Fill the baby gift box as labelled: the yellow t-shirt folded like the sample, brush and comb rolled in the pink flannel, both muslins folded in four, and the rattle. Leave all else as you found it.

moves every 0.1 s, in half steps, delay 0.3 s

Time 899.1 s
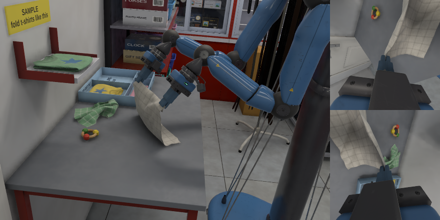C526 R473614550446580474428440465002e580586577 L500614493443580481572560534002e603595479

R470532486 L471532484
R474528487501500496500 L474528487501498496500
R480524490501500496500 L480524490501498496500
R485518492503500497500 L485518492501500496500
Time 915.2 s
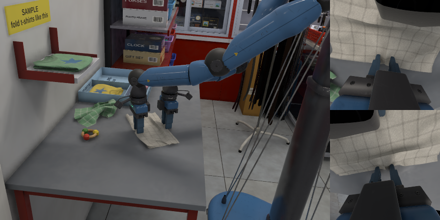C526 R509654535499600500460500592028e582586567 L480654522504600502540500408028e549568497

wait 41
R500502500500500500494 L500502500500500500495
hold
L500502500500500500495
hold
hold
hold
R500502500501500499495 L501502499499500499494
hold
L500502500501500499500
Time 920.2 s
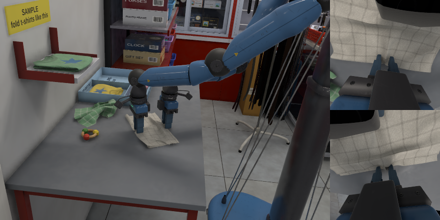C526 R509654535499600500460500592023e582586568 L480654522504600502540500408023e549568497

hold
hold
hold
R500502500500500500495 L500502500500500500495
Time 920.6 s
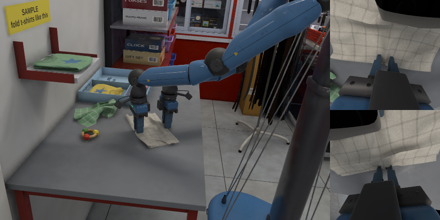C526 R509654535500600500460500592018e582586567 L480654522505600502540500408023e548567497

hold
hold
hold
hold
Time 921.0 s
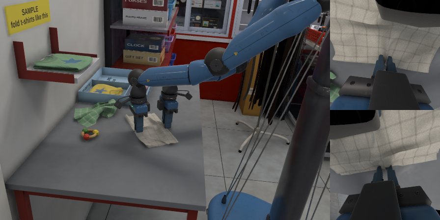C526 R509654535500600500460500592018e582586567 L480654522505600502540500408013e548567497

hold
R500502500500500500494 L500502500500500500494
R500502500500500500494 L500502500500500500494
R500502500500500500495 L500502500500500500494
hold
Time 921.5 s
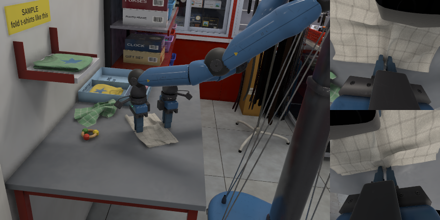C526 R509654535499600500460500592007e582586567 L480654522505600502540500408013e548567497

L501502499500500500495
hold
L500502500
hold
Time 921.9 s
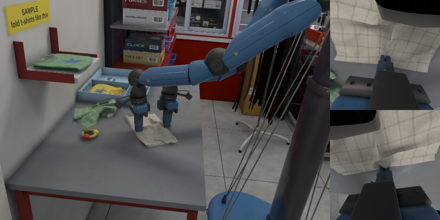C526 R509654535499600500460500592004e582586567 L480654522504600502540500408004e548567497

hold
hold
hold
hold
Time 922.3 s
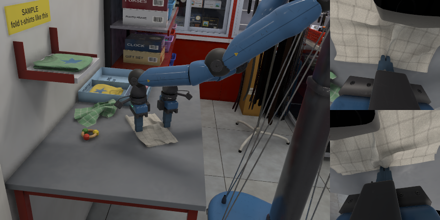C526 R509654535499600500460500592002e582586567 L480654522504600502540500408002e549568497

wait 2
R500496500 L500494500
R500488500 L500486500500498500500
R500480500500498500500 L500480500
R501476499 L501478501
R501474499500498500500 L500474500500498500500
R500472500 L500472500
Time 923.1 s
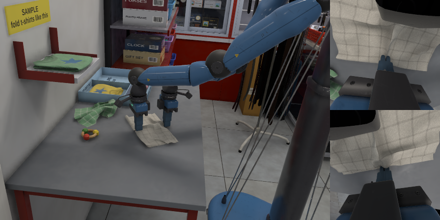C526 R509653535499600500460500592002e582586567 L480652522504600502540500409002e550569497

R500470503503498500500 L501472499503496500500
R499468501506496503500 L501470499504496501500
R499466501509494505500 L501466499507494504500
R500464503510492507500 L503464497512494505500
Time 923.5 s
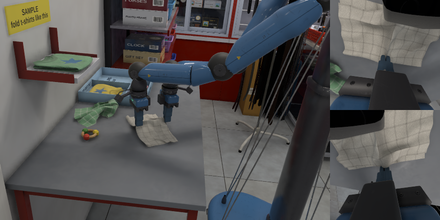C526 R509647535499600500458500591002e583587568 L480646522504600502542500409002e552571496

R500464503512492508500 L504464496515494508500
R499466504515494508500 L504466496513494506500
R499472504513496506500 L503472497512494505500
R499480501507496504500 L500480497510494504500
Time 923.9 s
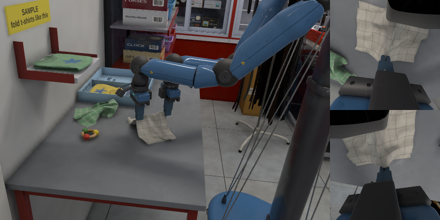C526 R509639536495600506454492588002e584587567 L480639521500600510545508411002e556575493

R500490500503496503500 L499490499
hold
L501500501
hold
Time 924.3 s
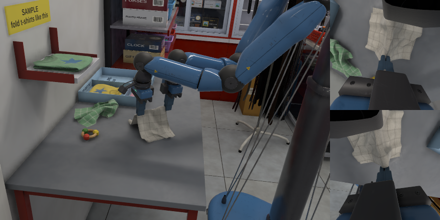C526 R509633536490599514451483586002e584587565 L481633520496598518549517414002e560579490

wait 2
R495486506507494504500 L500486500506494505500
R492472512513488509500 L500472500513488509500
R492460515516484512500 L501462499516484512500
R490454517520482513500 L501454499520480513500
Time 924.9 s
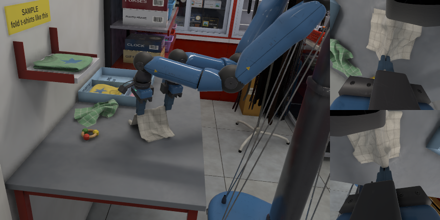C526 R509633537489598515451482585002e585587565 L481633520495598518549518415002e562580489

R487452518522478515500 L501452499520478513500
R487454518520478513500 L501456499519478515500
R484460518516478512500 L500460497515478513500
R482468516510476512500 L501466499512478511500
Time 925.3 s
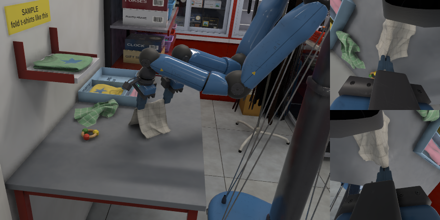C526 R506625540479595524444468576002e586587565 L481625520485595528557532424002e567584486

R482474516506474511500 L501474501508476510500
R481478515505474510500 L501480501503474508500
R478480515502472510500 L503482503502472510500
R474484517502470510500 L502482504502470510500
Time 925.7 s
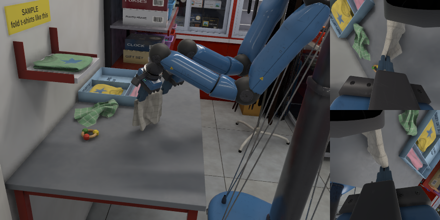C526 R503616543465589530435454561002e588588565 L481616520470589535564546439002e574587484

R471484517502468510500 L503482506502468510500
R470484518502468510500 L503484506502468510500
R470484518502468510500 L502486507502466510500
R468484517503466511500 L503486508503466511500
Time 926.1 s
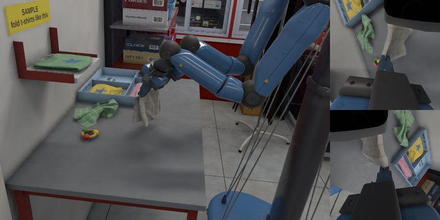C526 R498612547453585523427448545002e591590569 L481612520457585529573552455002e579590485

R468486517503466511500 L503486508503468511500
R468488517502468510500 L503488508503468508500
R471488517503472508500 L503488508502470507500
R474490514503474508500 L503490508502472507500
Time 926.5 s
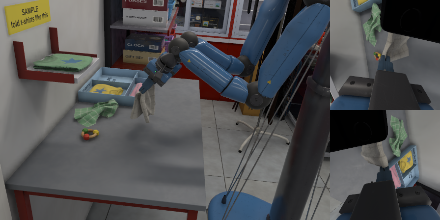C526 R491609551443581511422442524002e593591573 L482609522444581518577559476002e585591486

R476490511502474507500 L503490506502476507500
R479492511502478507500 L503492506502478507500
R483492509500484506500 L503494503500482506500
R488494508502488504500 L503494503502488504500
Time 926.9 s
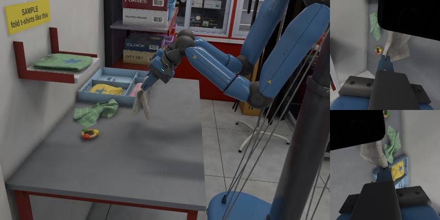C526 R484606555436577498423436503002e592591577 L483606524436577504577564497002e587592489

R494496503500492503500 L501496501501494501500
hold
hold
R500498500
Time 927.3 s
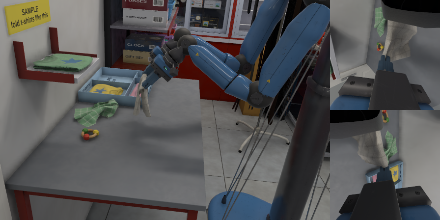C526 R480605556434574491426433494002e592591578 L483605524433574498574567506002e587592490

hold
hold
hold
hold
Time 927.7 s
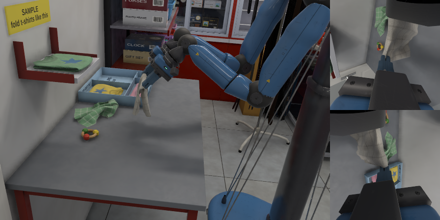C526 R480605556433574490426433493002e592591578 L483605524433574497574567507002e587592490

hold
hold
hold
hold
hold
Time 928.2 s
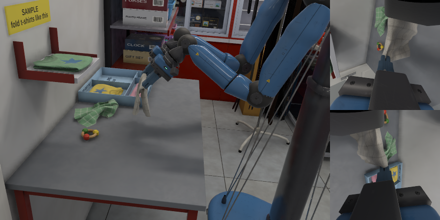C526 R480604557434574490426433493002e592591578 L483605524433574497574567507002e587592490

R515496508 L515494508
R529490513 L529488513
R540484518 L540484518
R546482520501500501500 L546484520499500501500
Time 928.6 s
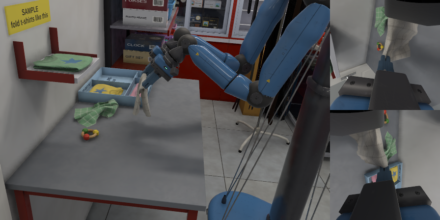C526 R481604557434574490426433493002e592591578 L484604525433574497574567507002e587592490

R552480523 L549480523
R554480524 L552478526501500501500
R557478527499502501500 L557480527501500501500
R558478528 L558480528
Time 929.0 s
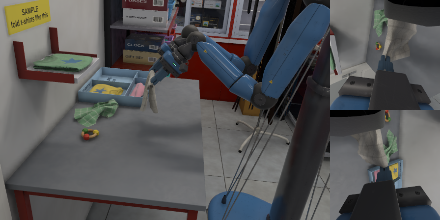C526 R491600562433574490427432493002e601594580 L494600530432574497573568506002e592593490

R558478528 L558478528499500501500
R558478528501500501500 L557478527
R555480526 L555478526
R552482523499500501500 L551480524500502500500
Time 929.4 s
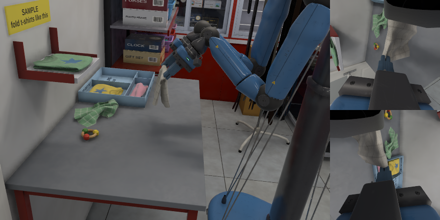C526 R503596567432573490427432494002e609595582 L505596535432573497573568507002e596594490

R546484520 L545482522501502501500
R539484519 L540484518
R532486515501502501500 L533488514
R525490512 L523492510
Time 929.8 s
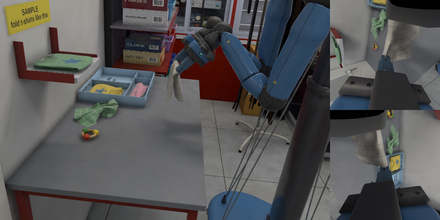C526 R516591573431572490428431494002e621596584 L519591541431572498572569506002e600594491

R513496506 L513496506
R503500503 L503498503499500501500
hold
hold
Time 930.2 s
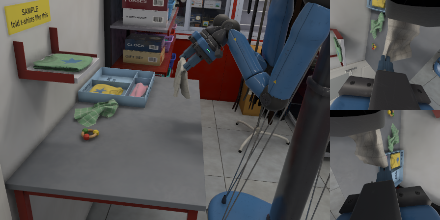C526 R522589576431572491429430494002e625596584 L524589543431572498572569506002e601594491

hold
hold
hold
hold
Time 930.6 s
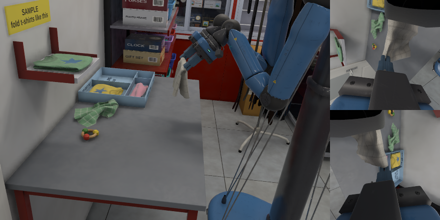C526 R521589576431572491428430494002e625596584 L524589544430572498571570506002e601594491

R500504500 L500506500
R500516500e500518500 L500518500e500518500
R501532499e497536500 L501530499e499536501
R500544500e500544500 L500542500e500544500
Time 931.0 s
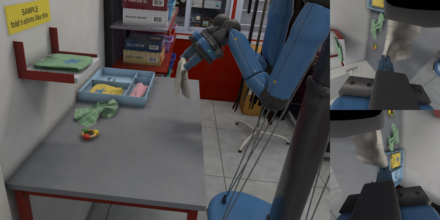C526 R521589576431572491429430494002e625596584 L524589544430572498571570506002e601594491

R500550500e507540501 L499550501e503542497
R500550500e507540501 L500550500e503542494
R500542500e500540500 L501542499e501540499
R500538500e500540500 L501538499e500540500
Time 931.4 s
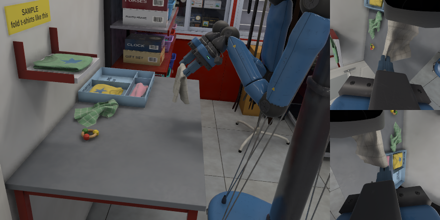C526 R521597576431572491428430494002e626602584 L524597544430572498571570506002e601600491

R500536500e499540499 L500536500e499540501
R500538500e500540500 L500538500e499540501
R500538500e500540500 L500538500e499540501
R501536501e497540500 L500536500e499540501
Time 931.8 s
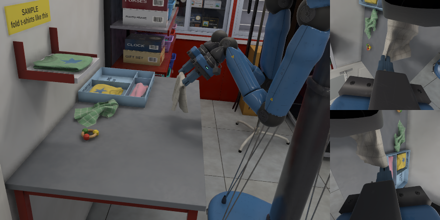C526 R521608576431572491428430494002e627613584 L524608544430572498571570506002e602612490

R501528501e490542499 L500528500e495538506
R500514500e490526499 L500514500e495524506
hold
hold
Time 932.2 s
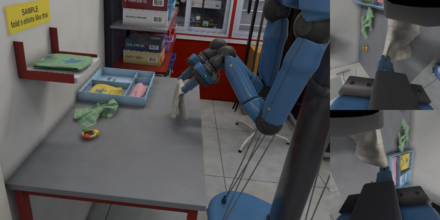C526 R522616576431572491429430494002e626622584 L524616544430572498571570506002e601621491

hold
hold
hold
hold
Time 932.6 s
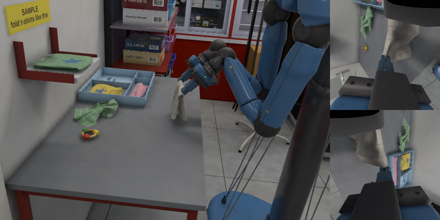C526 R521617576431572491428430494002e625623584 L524617544430572498571570506002e601622492

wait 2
B502496499
B506489496
B511479493
B517470490
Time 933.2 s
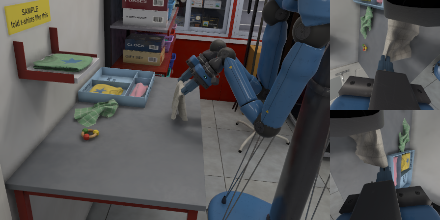C526 R521617576431572491428430494002e625623584 L524617544430572498571570506002e601622491

B522461488
B525455485
B527449483
B529446482
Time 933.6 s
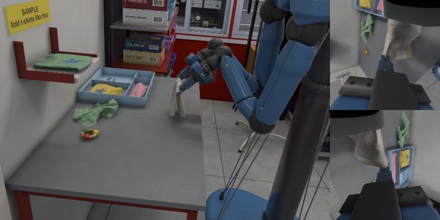C526 R518616589431572493428430496002e621623598 L520616557430571500571570504002e594622506

B530443482
B530444482
R500500500 B530445482
B528448483
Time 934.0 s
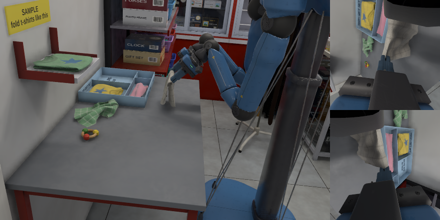C526 R511617616430572496428430499002e616623617 L512617583430572503572570501002e585622526

B525453485
B521460487
B517468489
B513477492
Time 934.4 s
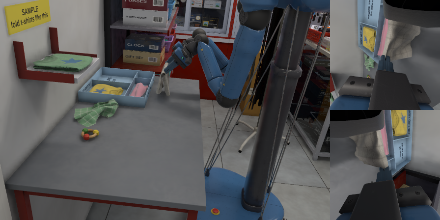C526 R505617648430572500428430503002e610623644 L504617616431572506572570496002e574622555

B508487495
hold
hold
hold
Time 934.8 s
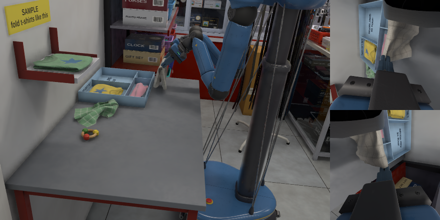C526 R503617670430572502428430506002e607623661 L500617638431572509571570494002e568622573

hold
hold
hold
hold
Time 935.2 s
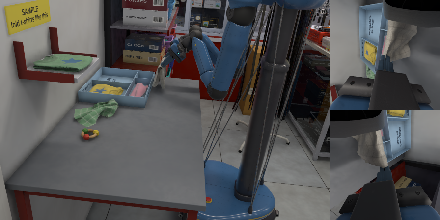C526 R503616669430572503429430506002e607623661 L500617637431572509571570494002e568622573

hold
hold
hold
hold
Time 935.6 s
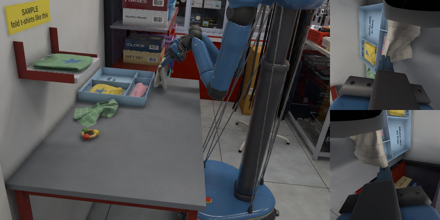C526 R503617670430572502428430506002e607623661 L500617638431572509571570494002e568622573

hold
hold
hold
hold
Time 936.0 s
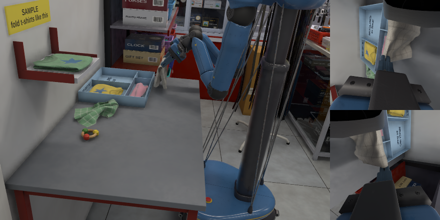C526 R503617669430572502428430506002e607623661 L500617637431572509571570494002e568622573

hold
hold
hold
hold
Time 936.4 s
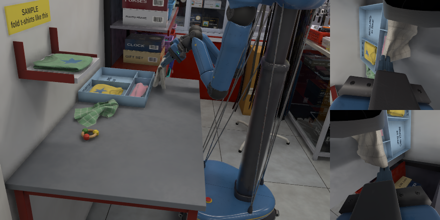C526 R503617669430572502428430506002e607623661 L500617637431572509571570494002e568622573

hold
hold
hold
R486502503 L486502503
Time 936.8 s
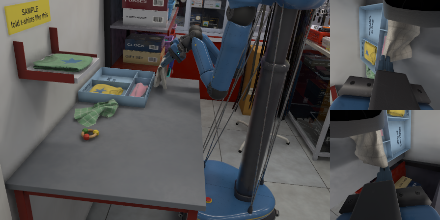C526 R503617669430572502428430506002e607623661 L500617637431572509571570494002e568622573

R471506506500500497500 L471506506500500497500
R459508506 L459508506
R454508509500500497500 L455508508500500497500
R451510509500498497500 L451510509500500497500
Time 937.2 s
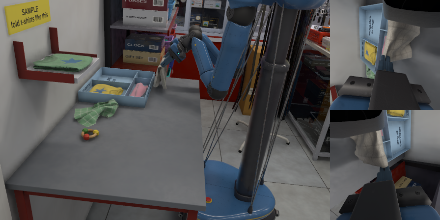C526 R501617670431572502428431506002e603623661 L498617638431572509572570494002e566621574

R448510510500498497500 L448510510501500496500
R447510508498500496500 L447510508501498496500
R445512507500500494500 L445510507498498496500
R445512507 L445512507498500496500
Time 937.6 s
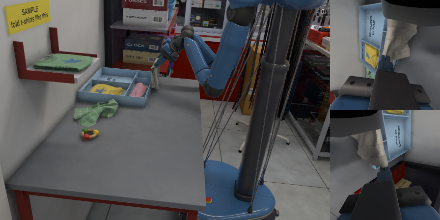C526 R492619671432574502427432506002e595623662 L489619639433574509573568494002e563620577

R448512507500500497500 L449512505501500496500
R451512504498500496500 L452512505501500496500
R453512504500500494500 L453514504501500496500
R453514504501500496500 L452516502500500494500
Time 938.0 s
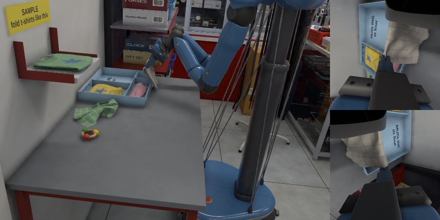C526 R478622673435576501424435506002e581621664 L475622641436576508576564494002e555617583

R452518502501500496500 L452516502500500494500
R452518502500500494500 L452518502500500494500
R452518502500500494500 L452518502
R453518504500500494500 L453518504500500494500
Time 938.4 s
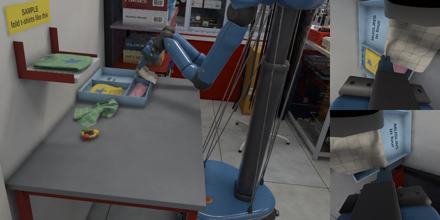C526 R468625674438578501422438506002e573619665 L466625642439579508578562494002e550615585

R453520504500500494500 L453520504500500494500
R455520502498500496500 L455520502501500496500
R458520502498500496500 L458520502501500496500
R458520502 L459522503498502496500
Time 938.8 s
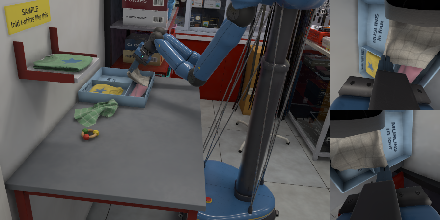C526 R456630675442582501419442506002e561614666 L453630643443582507581558494002e541611588

R458522502500500497500 L458522502498502496500
R459526503501500496500 L458524502500500497500
R459526503 L459526503500500497500
R462524503500500497500 L462526503500500497500
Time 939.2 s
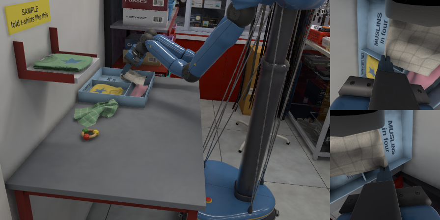C526 R446635676445583500417445506002e553610667 L444635644446584507583555493002e534606591

R463524505500500497500 L462524503501500499500
R465522503500500497500 L465522503501500499500
R469520501 L469520501500500497500
R472518501500500497500 L472518501500500497500
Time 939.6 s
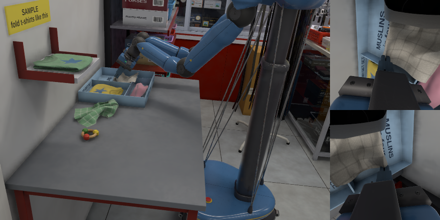C526 R437641677447585500415447506002e545604668 L434641645448585507585553493002e527601593

R472516501 L472516501500500497500
R473514503500500497500 L472514501500500497500
R475514501 L475514501500500497500
R476514503500500497500 L477514501
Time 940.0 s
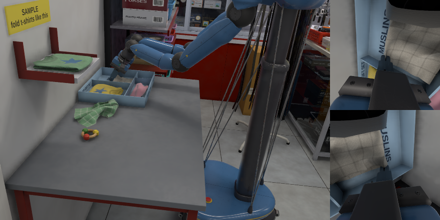C526 R430646677449586500414449506002e538598668 L427646645450586507586551493002e521595595

R479512502 L479512502501500499500
R483508501 L483510501
R489506501 L489506501500500497500
L494502500
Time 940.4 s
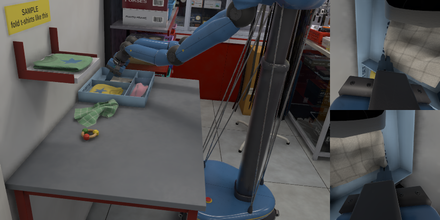C526 R424649677451587500413451506002e533592669 L422649645451587507587549493002e517590597

L497500500500500500500
L500500500
hold
hold
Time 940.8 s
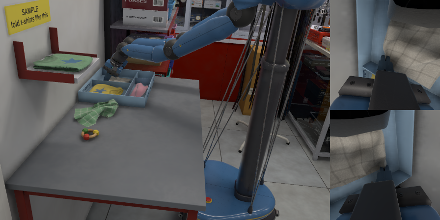C526 R422651678451587500413451506002e529588669 L419651646452588507587548494002e513584598

hold
R500498500500500500510 L500498500500500500510
R497496500500500500516 L500496500500500500516
L500496500
R500496500500500500519 L500496500500500500519
